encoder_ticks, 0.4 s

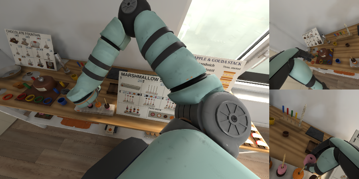R joints 118 33 -117 116 -139 91 -32, 463 -77 180, 27 18 -94, 55 -83 0, 18, tips 12 22 105, 18 53 106, 3 52 105. L joints 135 74 -81 113 135 -107 103, 414 147 519, 0 0 -100, -100 0 0, 81, tips 13 10 103, 18 -89 104, 3 -90 105. Torso joints 266. Base. Head -39 47. Camera 107 -49 607, 46 -43 -78, -62 -78 6
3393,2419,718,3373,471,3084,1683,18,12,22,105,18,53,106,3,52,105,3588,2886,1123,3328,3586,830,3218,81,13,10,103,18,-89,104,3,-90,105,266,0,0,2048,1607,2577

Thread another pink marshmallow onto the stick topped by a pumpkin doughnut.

3316,2361,688,3325,410,3073,1735,3,13,28,104,17,49,105,3,51,105,3586,2886,1123,3330,3584,832,3218,81,13,10,103,18,-89,104,3,-90,105,267,0,0,2048,1607,2577
